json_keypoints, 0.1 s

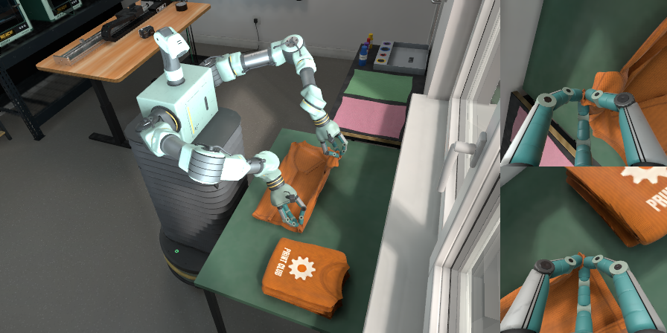R 580 -220 46, 55 -24 -80, -80 -43 -42, 1, tips 0 -11 145, 6 4 144, -6 5 144. L 638 119 104, 47 -1 -88, -46 -85 -24, 4, tips 0 11 144, 8 -5 144, -8 -5 144. Base. Camera 842 -1000 1094, -35 64 -68, 91 40 -9
{"right": {"points": [513.3, -191.2, 141.4, 588.3, -215.6, 50.3, 571.2, -224.9, 41.3], "thumb": [0.0, -10.9, 145.2], "index": [5.7, 4.2, 143.8], "middle": [-6.4, 5.0, 143.7]}, "left": {"points": [580.7, 119.7, 209.7, 632.2, 108.3, 101.2, 643.3, 128.8, 107.0], "thumb": [0.0, 11.0, 143.9], "index": [8.1, -4.6, 143.9], "middle": [-8.3, -4.8, 143.6]}, "base": [0.0, 0.0, 0.000]}

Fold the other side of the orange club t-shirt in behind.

{"right": {"points": [509.2, -191.2, 140.0, 585.2, -215.9, 49.9, 569.4, -224.5, 41.1], "thumb": [0.0, -5.1, 142.5], "index": [1.0, 0.3, 140.8], "middle": [-1.3, 0.3, 140.6]}, "left": {"points": [559.3, 120.0, 214.3, 612.5, 109.9, 106.8, 621.7, 127.0, 111.6], "thumb": [0.0, -2.2, 136.3], "index": [-9.9, 5.5, 131.2], "middle": [9.2, 5.7, 130.9]}}
